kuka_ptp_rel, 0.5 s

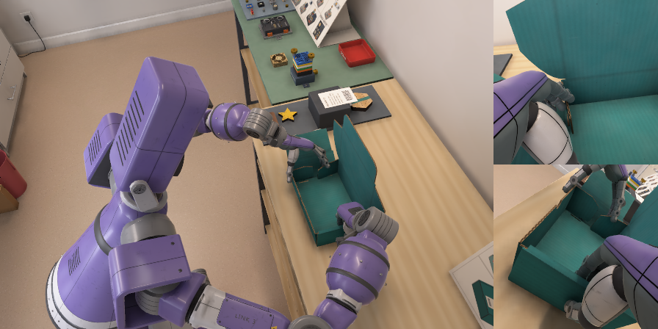R joints 103 44 -69 85 103 -71 -46, 555 -128 898, 0 1 -100, 14 99 1, 12, tips 15 37 121, 21 64 124, 4 65 124, -13 65 121. L joints 78 44 -44 118 48 -73 68, 545 85 923, 3 -48 -88, -100 -5 0, 96, tips 14 15 121, 22 -109 122, 3 -107 124, -12 -109 120. Torso joints 364. Base. Camera 200 -595 1898, 15 62 -77, 93 -34 -10

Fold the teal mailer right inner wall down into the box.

R: PTP_REL {A1 0.10, A2 -0.08, A3 0.05, A4 -0.06, A5 0.00, A6 -0.13, A7 0.08}
R: GRIP(0.0)
R: SET_thumb({thumb_x -0.1, thumb_y 2.7, thumb_z -0.7})
R: SET_index({index_x 0.2, index_y -1.6, index_z -0.6})
R: SET_middle({middle_x 0.3, middle_y -1.3, middle_z -0.2})
L: PTP_REL {A1 -0.03, A2 0.02, A3 0.01, A4 -0.05, A5 0.03, A6 0.06, A7 -0.05}
L: SET_thumb({thumb_x 1.1, thumb_y 0.0, thumb_z 0.3})
L: SET_index({index_x -1.0, index_y 0.9, index_z -0.1})
L: SET_middle({middle_x 1.0, middle_y -2.1, middle_z 0.0})
